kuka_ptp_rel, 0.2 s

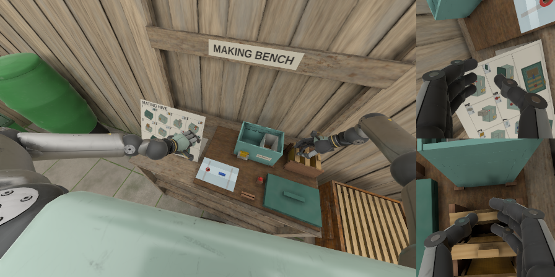R joints 71 41 -91 31 -70 36 91, 615 -403 139, 9 53 -85, 99 -17 0, 28, tips 0 -21 144, 23 14 145, 0 25 147, -23 14 145. L joints 56 69 -94 132 -9 -44 69, 497 172 225, 67 -31 -67, -49 49 -72, 25, tips 0 22 145, 23 -21 147, 0 -21 147, -23 -21 147. Torso joints 927. Base. Head 12 54. Camera 128 14 804, 57 12 -81, 20 -98 0

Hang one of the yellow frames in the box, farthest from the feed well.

R: PTP_REL {A1 2.38, A2 4.79, A3 1.18, A4 8.93, A5 -0.66, A6 -2.57, A7 4.25}
R: GRIP(12.8)
R: SET_thumb({thumb_x 0.0, thumb_y -4.5, thumb_z 1.6})
R: SET_index({index_x 0.0, index_y 1.5, index_z 1.2})
R: SET_middle({middle_x 0.0, middle_y 1.9, middle_z 0.7})
R: SET_ring({ring_x 0.0, ring_y 2.1, ring_z 1.0})
L: PTP_REL {A1 0.03, A2 0.10, A3 0.02, A4 0.13, A5 -0.03, A6 -0.02, A7 0.03}
L: GRIP(25.5)
